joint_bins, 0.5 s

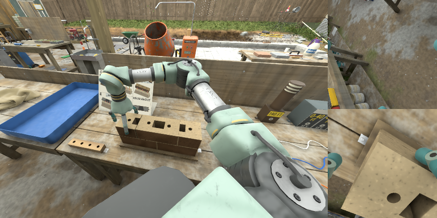R joints 98 25 -95 94 -117 106 -10, 514 -93 953, 0 1 -100, -70 -72 -1, 111, tips 0 -67 145, 58 23 149, -57 24 149. L joints 119 -3 80 131 83 104 117, 374 571 1166, 67 47 -57, 37 -88 -29, 142, tips 0 82 146, 71 -41 147, -71 -41 147. Torso joints 331. Base. Head -33 41. Camera 97 -45 1373, 63 -41 -66, -55 -84 0

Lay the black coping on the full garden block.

127 128 128 128 127 127 129 236 128 133 131 138 139 127 118 139 126 128 128 128 128 128 128 128 255 128 128 128 128 128 128 128 128 128 128 128 128 128 128 128
